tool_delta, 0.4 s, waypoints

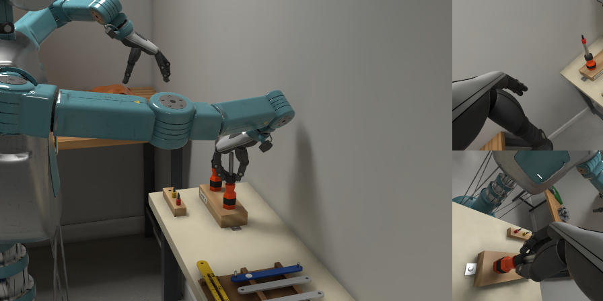R 33 579 1330, 4 98 18, -94 -2 33, 19, tips 14 31 124, 24 65 125, 6 65 125. L -213 413 1617, 0 100 0, -94 0 -33, 96, tips 15 12 123, 21 -106 124, 4 -106 125. Base. Camera 705, 1 36 93, 100 -3 0

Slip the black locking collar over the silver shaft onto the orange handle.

R501500503510499551485t502509497i499496499m500495498 B500500500
